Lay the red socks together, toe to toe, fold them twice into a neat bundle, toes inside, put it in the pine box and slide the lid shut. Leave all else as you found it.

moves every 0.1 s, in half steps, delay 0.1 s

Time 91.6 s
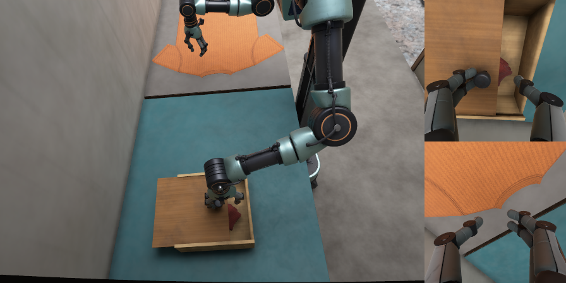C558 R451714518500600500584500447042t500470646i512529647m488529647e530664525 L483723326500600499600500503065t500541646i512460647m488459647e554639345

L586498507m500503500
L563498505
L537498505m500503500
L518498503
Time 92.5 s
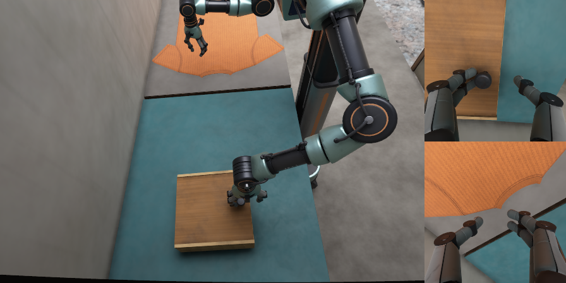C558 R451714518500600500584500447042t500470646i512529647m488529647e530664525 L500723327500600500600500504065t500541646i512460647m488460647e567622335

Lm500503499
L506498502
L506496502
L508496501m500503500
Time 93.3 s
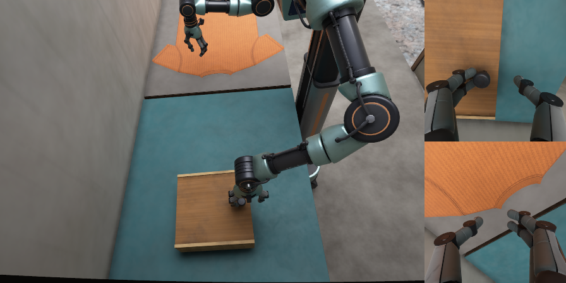C558 R451714518500600500584500447042t500470646i512529647m488529647e530664525 L501723326500600500600500503066t500541646i512459647m488458646e568620334

Lm500506500
Li500502500m500507500
Li500501500
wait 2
L495480502502500496500t500503500i500497500m500501500
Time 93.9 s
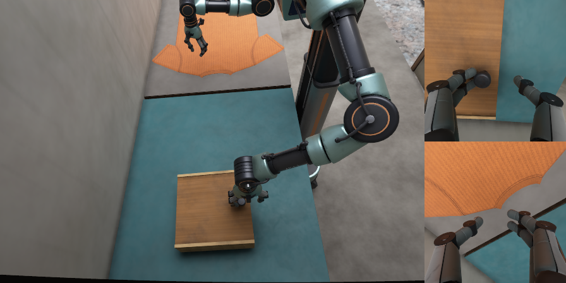C558 R451714518500600500584500447042t500470646i512529647m488529647e530664525 L501723326500600500600500503065t500541646i512460647m488460647e568621334

L486458503499500491500t500512500i500488500m500491501
L492424503500500480500t500512500i500487500m500488500
L509400504500502470500m500488500
L538398503499502456500
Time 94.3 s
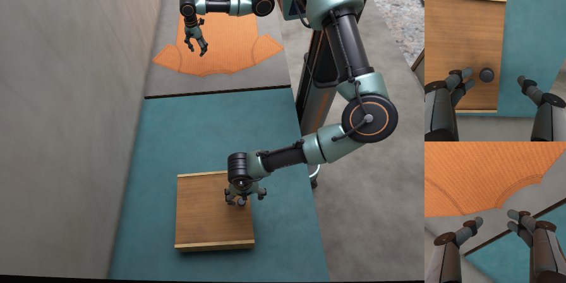C558 R451714518500600500585500447042t500470646i512529647m488529647e530664525 L499715327507600500600493504081t500551646i512451647m488453647e564617331

L558410507499504447500
L558434507500502454500
L546452504499502467500
L527474503500502480500
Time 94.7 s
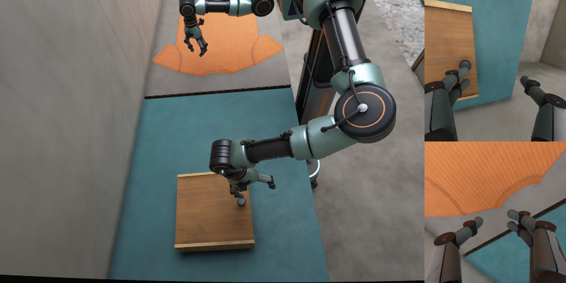C558 R451714518500600500585500447042t500470646i512529647m488529647e530664525 L509697327537593499593463502090t500554646i512447647m488447647e558606326

hold
hold
hold
hold
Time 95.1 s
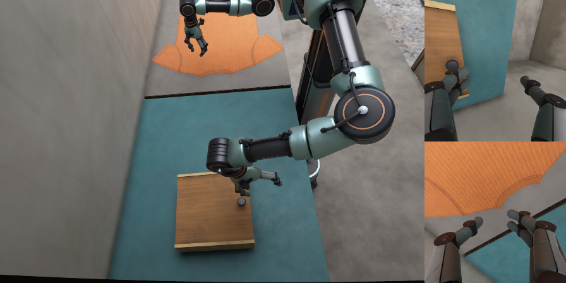C558 R451714518500600500584500447042t500470646i512529647m488529647e530664525 L512694327545589498589455501090t500554646i512447647m488447647e558608327

L504496502
hold
hold
hold
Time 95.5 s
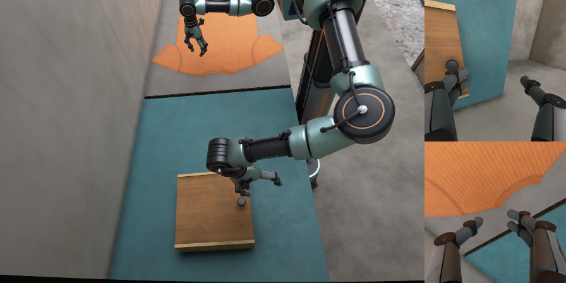C558 R451714518500600500584500447042t500470646i512529647m488529647e530664525 L512694327545589498589455501090t500554646i512447647m488447647e558608327

hold
hold
hold
hold
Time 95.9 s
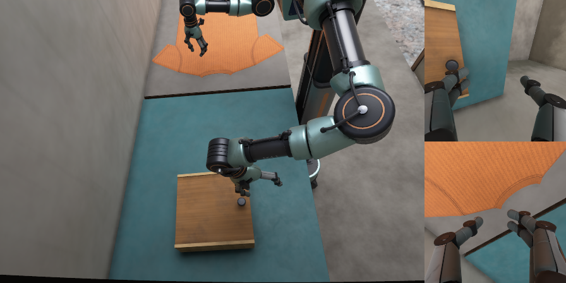C558 R451714518500600500584500447042t500470646i512529647m488529647e530664525 L512694327545589498589455501090t500554646i512447647m488447647e558608327

hold
hold
hold
hold
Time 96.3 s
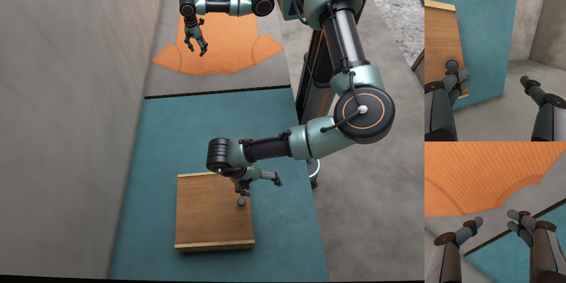C558 R451714518500600500584500447042t500470646i512529647m488529647e530664525 L512694327545589498589455501090t500554646i512447647m488447647e558608327

done
